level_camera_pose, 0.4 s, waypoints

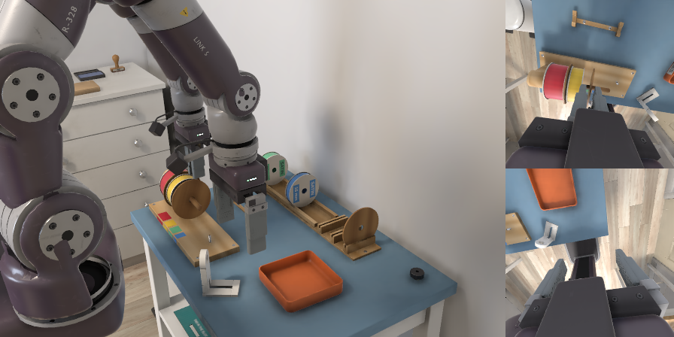R -40 438 687, 0 100 0, 49 0 -87, 94. L -157 527 1086, 1 100 0, 50 0 -87, 15. Base. Camera 681, -2 44 90, 100 5 0
R490609422500600500549500413094 L461632522501600500550500413015 B500500500

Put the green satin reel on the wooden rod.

L475631538510599505550500413031
